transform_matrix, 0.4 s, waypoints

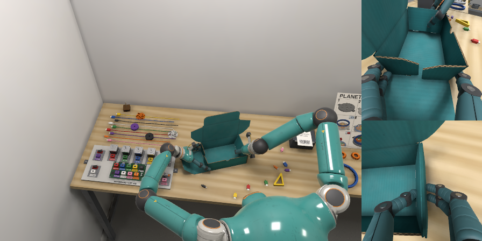R 518 -114 42, 52 5 -85, -4 -100 -8, 14, tips 0 -16 143, 12 15 145, -12 16 145. L 543 94 34, -2 -80 -60, -100 0 3, 126, tips 0 75 145, 12 -80 144, -12 -71 148. Base. Camera -320 407 1406, 63 -15 -76, -26 -96 -3
right matrix: 0.855 -0.040 0.516 0.518 -0.077 -0.996 0.050 -0.114 0.512 -0.083 -0.855 0.042; gripper: 0.014; thumb: 0.000 -0.016 0.143; index: 0.012 0.015 0.145; middle: -0.012 0.016 0.145
left matrix: 0.027 -0.999 -0.017 0.543 -0.596 -0.003 -0.803 0.094 0.803 0.032 -0.595 0.034; gripper: 0.126; thumb: 0.000 0.075 0.145; index: 0.012 -0.080 0.144; middle: -0.012 -0.071 0.148
base: 0.000 0.000 0.000

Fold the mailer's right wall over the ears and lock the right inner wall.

right matrix: 0.829 -0.049 0.557 0.518 -0.057 -0.998 -0.003 -0.118 0.557 -0.030 -0.830 0.035; gripper: 0.000; thumb: 0.000 -0.004 0.139; index: 0.012 0.006 0.143; middle: -0.012 0.008 0.143
left matrix: 0.026 -0.999 -0.022 0.543 -0.594 0.003 -0.804 0.093 0.804 0.034 -0.594 0.034; gripper: 0.119; thumb: 0.000 0.067 0.148; index: 0.012 -0.073 0.147; middle: -0.012 -0.063 0.150
